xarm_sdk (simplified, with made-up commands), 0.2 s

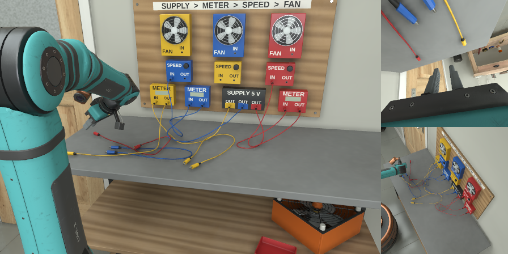R 458 419 100, -10 75 -66, -99 -14 -1, 24. Camera -182 -471 499, 76 53 -37, 57 -82 -2
arm.set_servo_cartesian([458.5, 418.6, 99.7, -179.3, 48.8, -81.3])
arm.set_gripper_position(183)

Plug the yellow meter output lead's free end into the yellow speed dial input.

arm.set_servo_cartesian([401.2, 430.0, 81.5, -180.1, 48.9, -67.9])
